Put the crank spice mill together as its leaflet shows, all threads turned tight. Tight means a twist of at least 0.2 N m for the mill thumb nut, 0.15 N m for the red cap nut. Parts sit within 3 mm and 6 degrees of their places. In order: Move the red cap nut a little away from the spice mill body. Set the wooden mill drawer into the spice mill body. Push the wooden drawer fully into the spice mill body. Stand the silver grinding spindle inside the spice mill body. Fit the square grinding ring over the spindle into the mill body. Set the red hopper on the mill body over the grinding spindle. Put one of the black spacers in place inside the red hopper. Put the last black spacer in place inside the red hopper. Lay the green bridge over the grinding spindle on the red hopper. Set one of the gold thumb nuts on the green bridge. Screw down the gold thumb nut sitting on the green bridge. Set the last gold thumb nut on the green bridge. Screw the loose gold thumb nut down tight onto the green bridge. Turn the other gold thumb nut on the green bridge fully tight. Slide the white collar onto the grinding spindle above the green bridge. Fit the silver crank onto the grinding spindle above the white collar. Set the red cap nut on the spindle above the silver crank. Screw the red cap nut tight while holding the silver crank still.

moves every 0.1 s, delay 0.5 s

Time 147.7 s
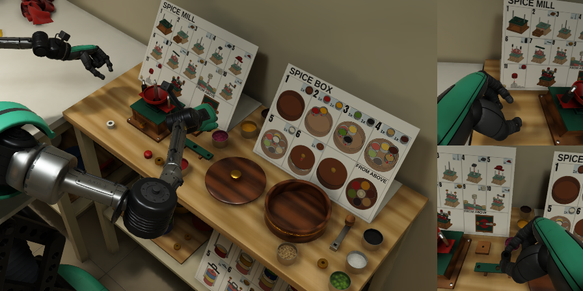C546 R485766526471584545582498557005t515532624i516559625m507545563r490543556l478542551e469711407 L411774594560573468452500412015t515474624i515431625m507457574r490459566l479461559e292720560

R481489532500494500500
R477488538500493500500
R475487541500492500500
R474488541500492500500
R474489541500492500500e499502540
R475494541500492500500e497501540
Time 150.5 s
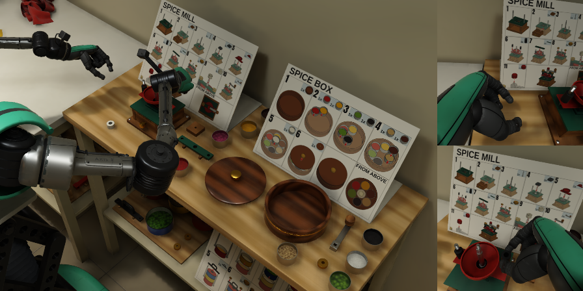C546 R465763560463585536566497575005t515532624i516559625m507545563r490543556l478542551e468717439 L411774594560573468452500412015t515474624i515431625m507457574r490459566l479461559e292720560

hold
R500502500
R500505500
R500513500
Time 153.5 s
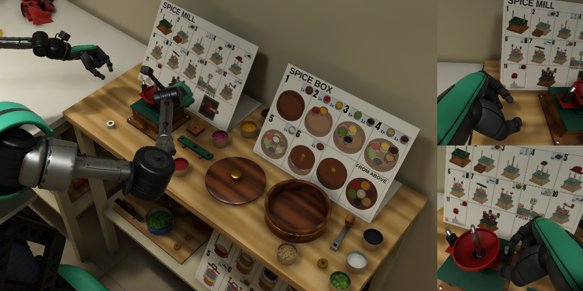C546 R465777560463585537566497575016t515525624i515569625m507543571r490541563l478539557e465723440 L411774594560573468452500412015t515474624i515431625m507457574r490459566l479461559e292720560

R508481492e507488492
R510476490
R510477490
R506485493
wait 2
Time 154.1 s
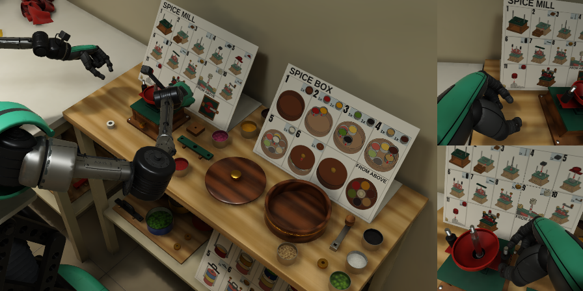C546 R466774559463585537566497575016t515525624i515569625m506543574r490540566l478539560e466721438 L411774594560573468452500412015t515474624i515431625m507457574r490459566l479461559e292720560

hold
Rt500499501i500502501m500500501
Rt499491502i500511502m499501510
Rt499478502i503523502m498513534
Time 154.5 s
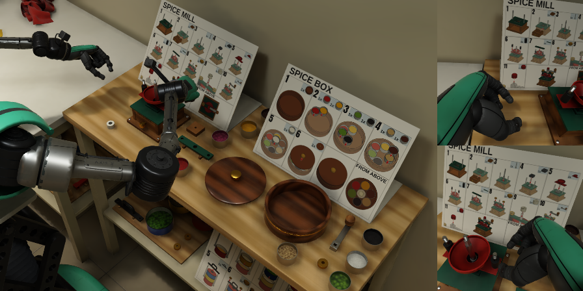C546 R469767556463585537566497575016t515525624i515569625m507544574r490540566l478539560e468718435 L411774594560573468452500412015t515474624i515431625m507457574r490459566l479461559e292719560

Rt500470499i506529499m498539547
Rt501473497i506523497m499558537
Rt501483497i506514497m502544516
Rm502526502
Rm501510499
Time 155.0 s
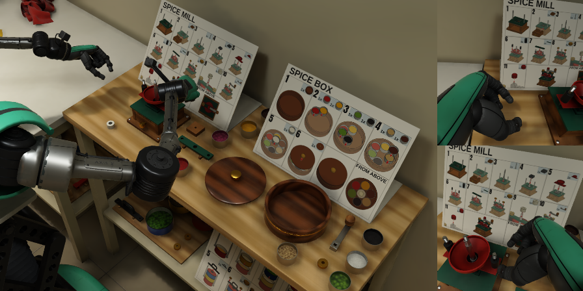C546 R469767556463585537566497575025t515520626i515576627m506544581r490540566l478539560e468718435 L411774594560573468452500412015t515474624i515431625m507457574r490459566l479461559e292719560

hold
R502503497498499499500t499506501i500495501m500493500
R506509492496499496500t499512501i500489501m500488500
R512517486493500492500t500516501i500488501m500488500
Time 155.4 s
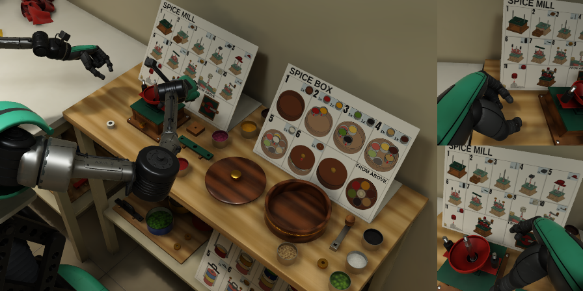C546 R469767556463585537566497575096t515488623i523605624m506601626r490540566l478539560e468718435 L411774594560573468452500412015t515474624i515431625m507457574r490459566l479461559e292719560

R515523480490500489500t500513500i500489500m500488500
R517526477488500488500t500512500i500489500m500488500
R517527476488500488500t500513500i500489500m500488500
R517528476488500488500t500512500i500489500m500488500
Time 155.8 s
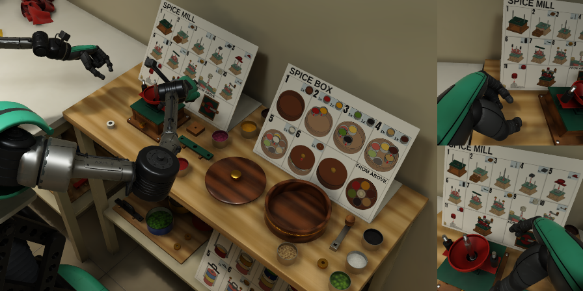C546 R470768555463586535566498575095t515492624i524602625m506601625r490540566l478539560e468718435 L411774594560573468452500412015t515474624i515431625m507457574r490459566l479461559e292719560

R517529476488500488500t500504500i500490500m500495500
R516526479489500488500t500502500i500495500m500495500e500500500
R513522482491500490500t500502500i500496500
R509514488493500493500t500503500r500500499l501500499
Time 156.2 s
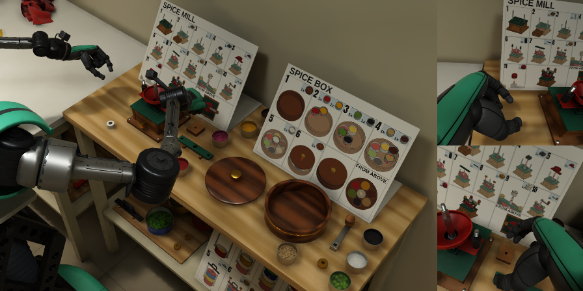C546 R477779546478595521565498576058t515511624i524584626m506583625r490540566l478539560e469718433 L411774594560573468452500412015t515474624i515431625m507457574r490459566l479461559e292719560

R504507494t500501500i500499500r500501500l501500500
R501501499t500502500i500499500m500498500
Rt500501500i500500499m501500500r500500501
hold
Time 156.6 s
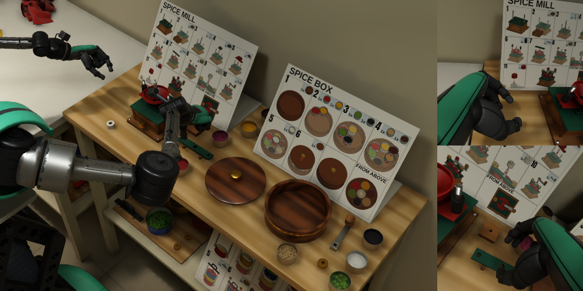C546 R483789537492599508565499576044t515517624i523576626m506576625r490540566l478539560e468718432 L411774594560573468452500412015t515474624i515431625m507457574r490459566l479461559e292719560

R500501500i500501500m500501500
R499507501
R499514501
R498518501
R499517501
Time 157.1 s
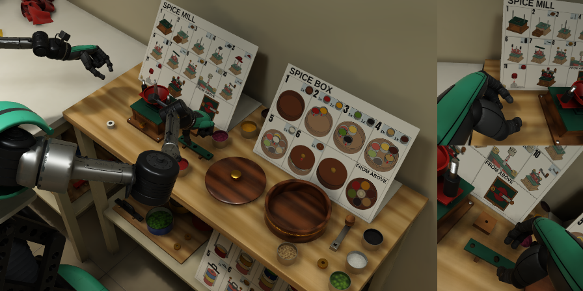C546 R485791535496600503565500576039t515519624i523574625m506574625r490540566l479539560e468718433 L411774594560573468452500412015t515474624i515431625m507457574r490459566l479461559e292719560

R499515501
R499513501
R499509501
R500503500
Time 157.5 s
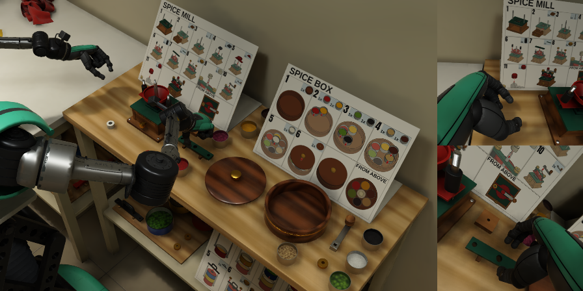C546 R485796535496600503565500576040t515519624i523575625m506575625r490540567l479539560e467720434 L411774594560573468452500412015t515474624i515431625m507457574r490459566l479461559e292719560

hold
Rt500503500i500497500m500497500
Rt500505500i500495500m500495500
Rt500505500i500495500m500495500
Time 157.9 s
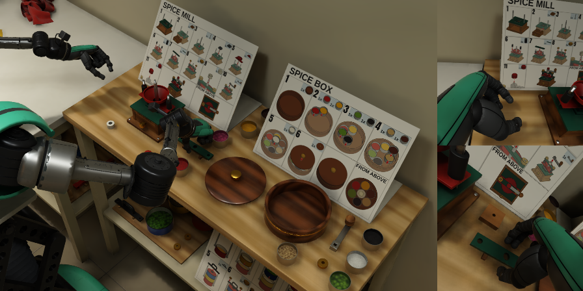C546 R485801536496600503565500576040t515519624i523575625m506575625r490540567l479539560e466723436 L411774594560573468452500412015t515474624i515431625m507457574r490459566l479461559e292719560

Rt500505500i500495500m500495500
Rt500504500i500495500m500495500
Rt500504500i500495500m500495500
Rt500504500i500495500m500495500
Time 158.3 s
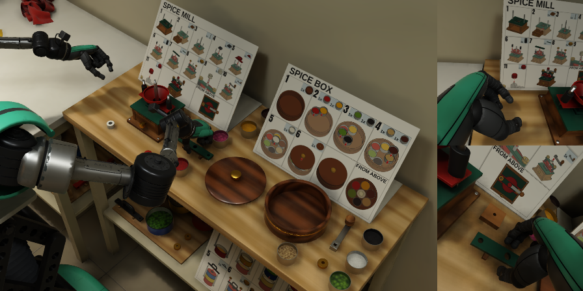C546 R485801536496600503565500576035t515522624i523572625m506572625r490540567l479539560e466723436 L411774594560573468452500412015t515474624i515431625m507457574r490459566l479461559e292719560

Rt500505500i500495500m500495500
Rt500501500i500499500m500499500
Rt500505498i500498499m500498498r500500499l500500499
Rt501510497i499496498m500496498r500500497l500500497
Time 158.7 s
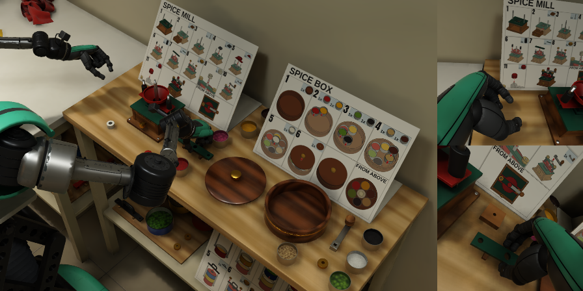C546 R485801536496600503565500576025t515527624i523567625m506566625r490540567l479539560e466723436 L411774594560573468452500412015t515474624i515431625m507457574r490459566l479461559e292719560

Rt501512496i499494498m500494497
R500499500t501511497r500500497l501500497
R500494500m500494498r500500497l501500498
R500488500r500500497l500500498
R500483500r500500497l500500498
R500484500
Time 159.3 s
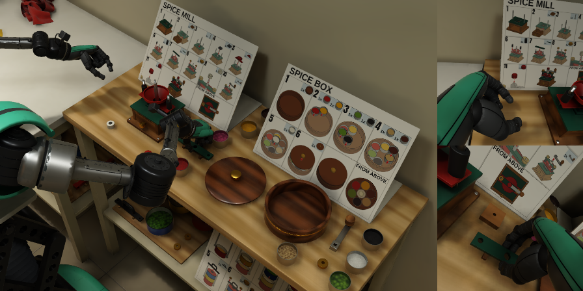C546 R485801536496600503565500576020t515529624i524564625m506564625r490540564l479539558e466723436 L411774594560573468452500412015t515474624i515431625m507457574r490459566l479461559e292719560

R500489500r500501497l500501498
hold
hold
Rr500501498l500501498
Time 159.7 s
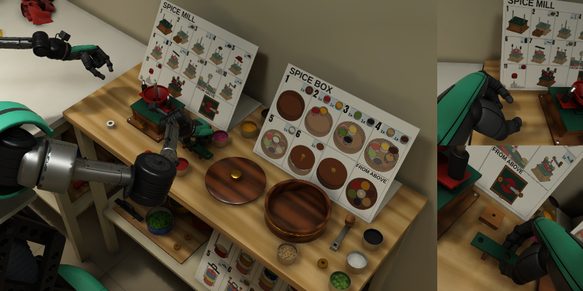C546 R485800536496600503565500576020t515529624i523564625m507564625r490540561l479540555e466722435 L411774594560573468452500412015t515474624i515431625m507457574r490459566l479461559e292719560

hold
R499492500
R499480501r499501499e505490498
R498464502e507484496
